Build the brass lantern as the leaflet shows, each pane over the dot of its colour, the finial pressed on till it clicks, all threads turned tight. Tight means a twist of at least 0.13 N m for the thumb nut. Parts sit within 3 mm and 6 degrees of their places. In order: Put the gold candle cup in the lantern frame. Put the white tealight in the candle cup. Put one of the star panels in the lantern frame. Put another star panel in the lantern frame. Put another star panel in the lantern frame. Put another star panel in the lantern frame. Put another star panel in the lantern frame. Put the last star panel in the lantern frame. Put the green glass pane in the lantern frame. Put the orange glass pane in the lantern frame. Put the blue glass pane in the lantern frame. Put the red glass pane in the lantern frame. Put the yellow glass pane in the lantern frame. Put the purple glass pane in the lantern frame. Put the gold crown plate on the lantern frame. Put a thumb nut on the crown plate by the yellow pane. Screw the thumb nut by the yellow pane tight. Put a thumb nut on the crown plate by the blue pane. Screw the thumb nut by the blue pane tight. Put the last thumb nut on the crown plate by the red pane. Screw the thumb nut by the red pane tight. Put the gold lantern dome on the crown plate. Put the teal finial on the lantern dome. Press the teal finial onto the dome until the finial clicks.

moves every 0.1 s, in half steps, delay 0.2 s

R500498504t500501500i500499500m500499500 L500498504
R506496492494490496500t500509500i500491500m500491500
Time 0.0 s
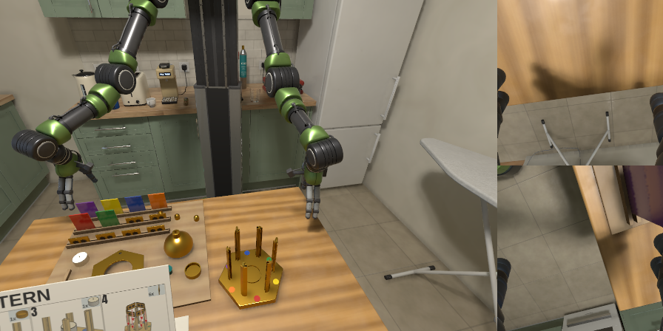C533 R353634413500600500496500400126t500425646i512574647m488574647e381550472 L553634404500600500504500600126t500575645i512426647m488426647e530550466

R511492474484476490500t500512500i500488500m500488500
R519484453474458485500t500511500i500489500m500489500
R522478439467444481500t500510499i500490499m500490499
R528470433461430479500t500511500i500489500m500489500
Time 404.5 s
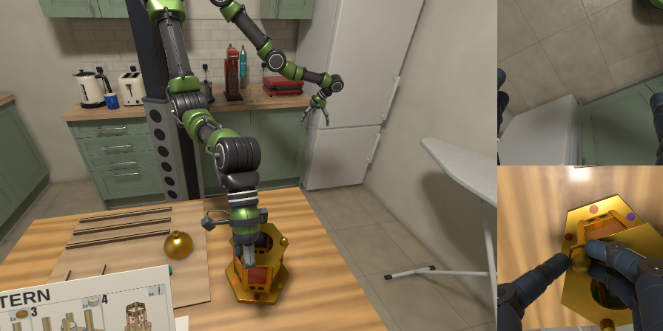C533 R499615334500600501479499598013t500482646i512512647m488513647e455563427 L599632575500600500405500531126t500575645i512426647m488426647e534548571

R496498502498644500500t500510496i500496498m500494497
R494498504498654502500t500511496i500495498
R494496504498658502500t500511496i500494498m500494498
R494496504498658504500t500512496
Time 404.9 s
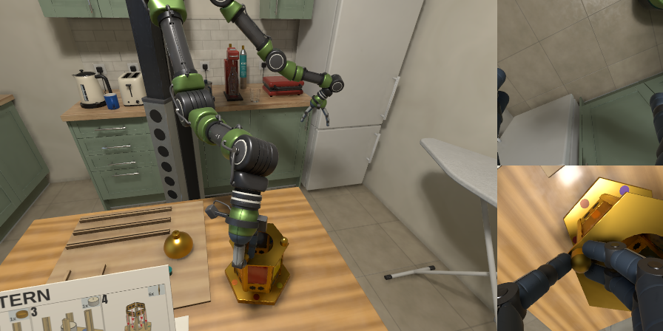C533 R499615334501600501547498588008t500485645i512511645m488510645e461559423 L599632575500600500405500531126t500575645i512426647m488426647e534548571

R496496506500658504500
R496496506500656504500t500511496
R496496506500652502500t500509496i500494498
R496494508500620502500t500504498i500498499m500497499
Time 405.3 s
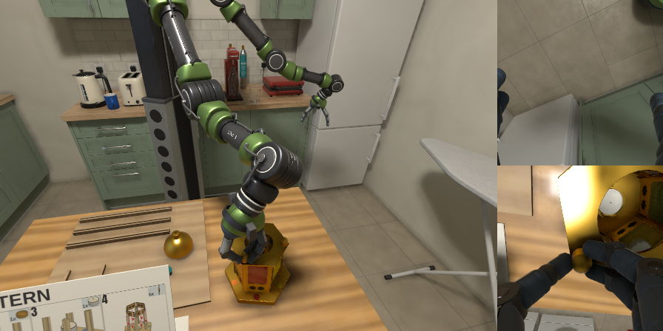C533 R499615334502600500595499532008t500486645i512511645m488511646e468550414 L599632575500600500405500531126t500575645i512426647m488426647e534548571

Rt500499500i500501500m500501500
R496496504502496502500t500498500i500502500m500502500
R496496502502426500500t500497500i500503500m500503500
R498496502500376500500t500497500i500503500m500503500
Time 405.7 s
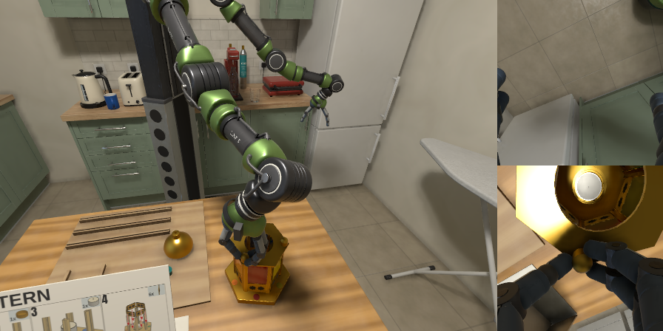C533 R499615334500600499596500474011t500484645i512512645m488512646e473537402 L599632575500600500405500531126t500575645i512426647m488426647e534548571

R496496502500352500500
R496496502498344502500m500502500
R496496502498342502500i500502500m500503500
R498496500498342502500t500499500i500503500
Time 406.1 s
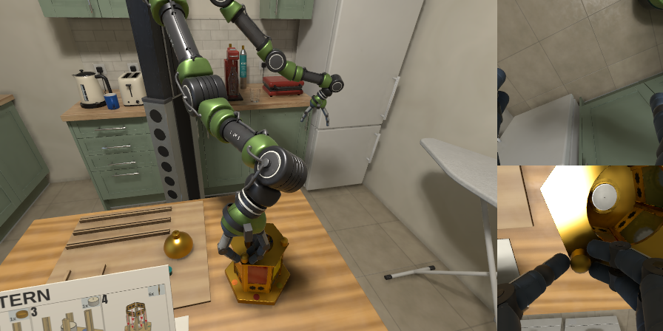C533 R499615334501600501590498543017t500482645i512515645m488515646e468550414 L599632576500600500405500531126t500575645i512426647m488426647e533548571

R498496500498342500500t500501501i500500502m500499501
R498498500498344500500t500504500i500498501m500497500
R498498500496348498500i500497501m500496501
R498496498496382498500t500499500i500495500m500495500
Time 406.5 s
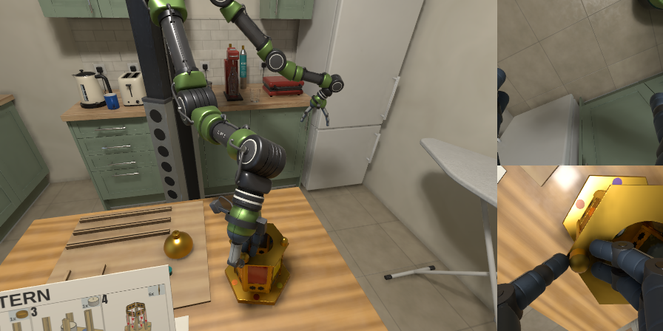C533 R499615334500600502536498593018t500481645i512517646m488517646e462558423 L599632575500600500405500531126t500575645i512426647m488426647e534548571

Rt500501500i500499500m500500499
R498496500498502500500t500505499i500498499m500498499
R498498502500568500500t500511497i500494498m500495498
R496498504500616500500t500507498i500496499m500496499
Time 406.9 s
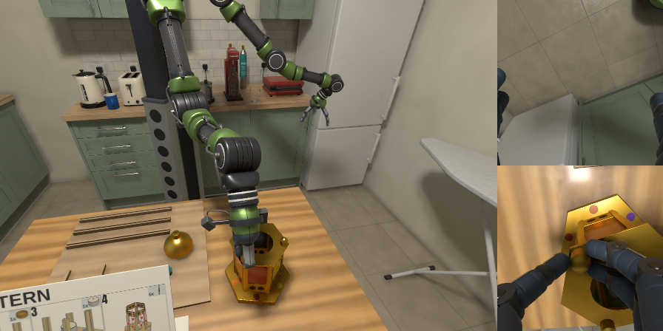C533 R499615334500600501477499597013t500483645i512513647m488513646e455563427 L599632575500600500405500531126t500575645i512426647m488426647e534548571

R496498504498642500500i500497499
R494498504498654502500t500507497i500497499m500497499
R494498504498658502500t500509496i500496498m500496498
R494496504498658502500t500510496m500495498
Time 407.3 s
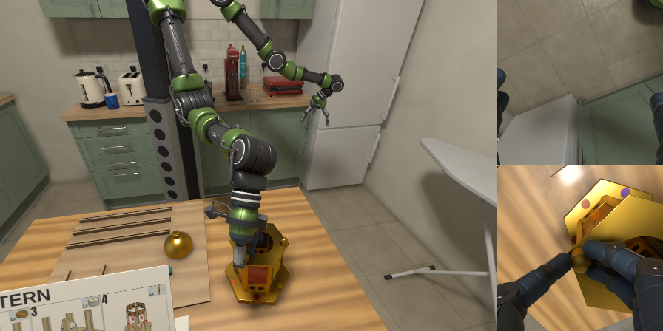C533 R499615334501600501543498590010t500485645i512511646m488511646e461559423 L599632575500600500405500531126t500575645i512426647m488426647e534548571

R496496506498658504500t500511496i500495498m500494498
R496496506500658504500t500511495i500493497m500493497
R496496506502656504500t500511496i500494498
R496494506502628502500t500505498i500497499m500497499
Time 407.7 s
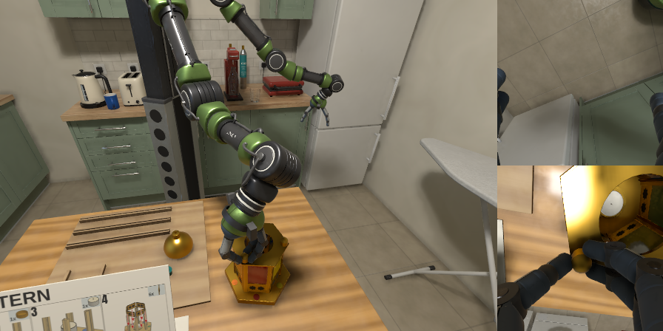C533 R499615334502600500596499526008t500486645i512511645m488511645e469548412 L599632575500600500405500531126t500575645i512426647m488426647e534548571

R496494506502584502500t500499500i500501500m500501500
Rt500498500i500502500m500502500
Rt500497500i500503500m500503500
R496496504500504500500t500497500i500503500m500503500
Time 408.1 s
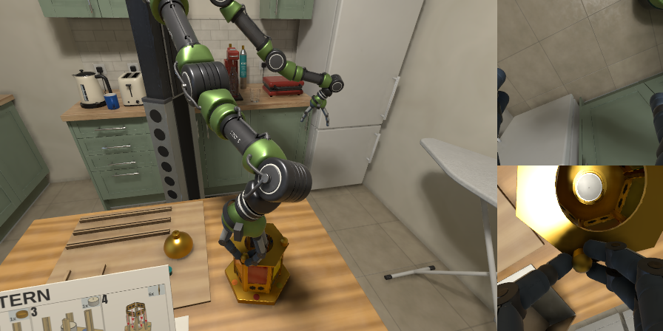C533 R499615334500600500596500471011t500484645i512512646m488513646e473536401 L599632575500600500405500531126t500575645i512426647m488426647e534548571

hold
R498496504t500499500m500502500
Ri500501500
hold
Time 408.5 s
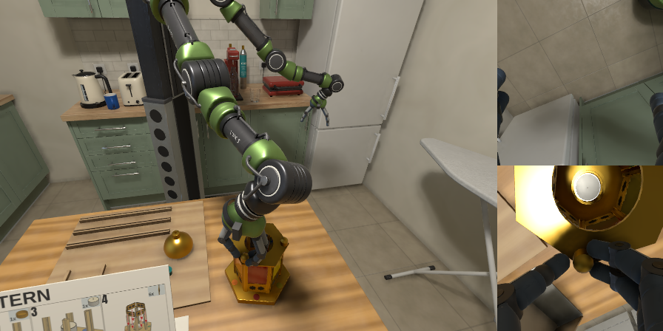C533 R499615334500600500595500469017t500482645i512515646m488516646e473535401 L599632576500600500405500531126t500575645i512426647m488426647e533548571

R498498504500490500500i500502500m500501500
R498498502500448500500t500499501i500503501m500502501
R498498502500400500500
R498498502498364500500i500502501
R496496502498348500500t500499500m500501500
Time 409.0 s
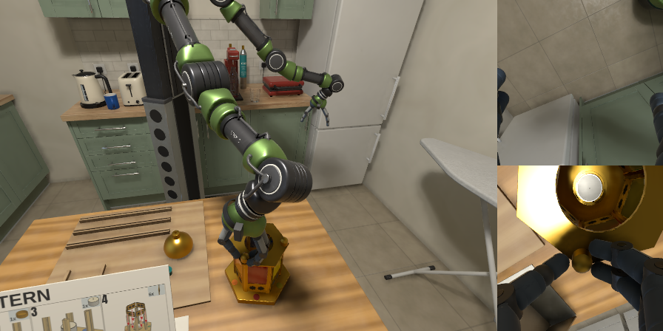C533 R499615334501600500599499489020t500481645i512517646m488518646e472540405 L599632575500600500405500531126t500575645i512426647m488426647e534548571

R496496502498344502500i500501500
R496496502498342502500m500501500
R496496500498342502500
R496498500498342500500t500505500i500495500m500496500
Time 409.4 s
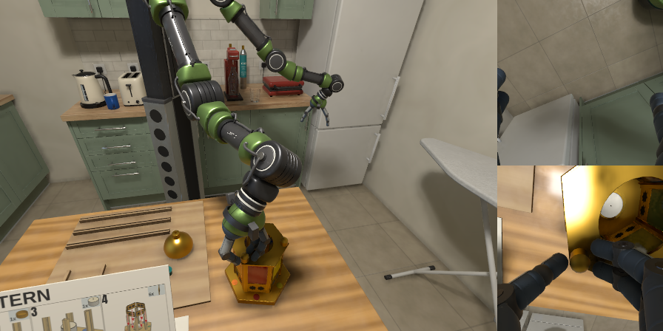C533 R499615334501600501574499567022t500480646i512518647m488519646e465554418 L599632576500600500405500531126t500575645i512426647m488426647e533548571

R498498500496344500500
R498498498496356498500t500505500i500495500m500495500
R500496498496396498500t500499500i500495500m500495500
R500496498496452498500t500502499i500499500m500498500
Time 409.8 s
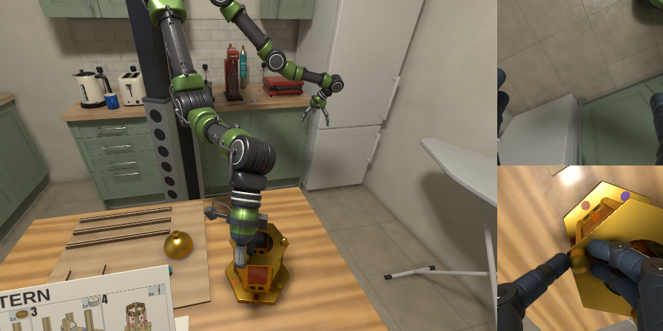C533 R499615334500600501499499600015t500483646i512514647m488515646e457562427 L599632575500600500405500531126t500575645i512426647m488426647e534548571

R498496502498524500500t500505498i500498499m500499499
R496498502500584500500t500509497i500495498m500496498
R496498504500626500500t500506498i500496498m500497498
R496498502500646500500t500507498m500498499
